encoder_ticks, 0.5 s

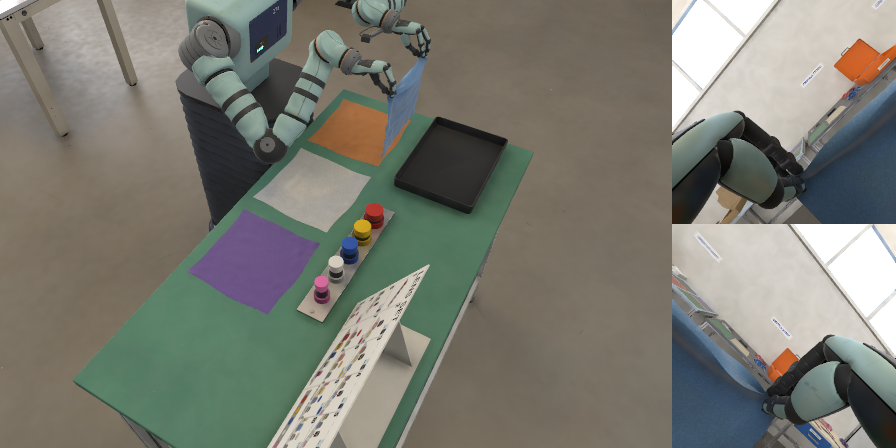R joints 55 26 -33 125 32 -118 89, 536 -77 296, 64 0 -77, 77 0 64, 0, tips 13 28 105, 16 39 104, 4 38 105. L joints 63 50 -44 131 44 -111 106, 534 128 296, 64 0 -77, -77 0 -64, 0, tips 12 -25 104, 18 -35 103, 3 -36 104. Torso joints 255. Base. Camera 982 -1134 1103, -33 56 -76, 87 50 0
2673,2340,1668,3473,2412,711,3060,0,13,28,105,16,39,104,4,38,105,2763,2618,1546,3533,2551,781,3259,0,12,-25,104,18,-35,103,3,-36,104,255,0,0,2048

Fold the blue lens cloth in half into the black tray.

2756,2362,1623,3289,2367,898,3036,0,13,39,101,16,33,101,4,35,103,2803,2644,1520,3376,2489,983,3168,0,13,-29,102,16,-33,102,3,-35,103,256,0,0,2048
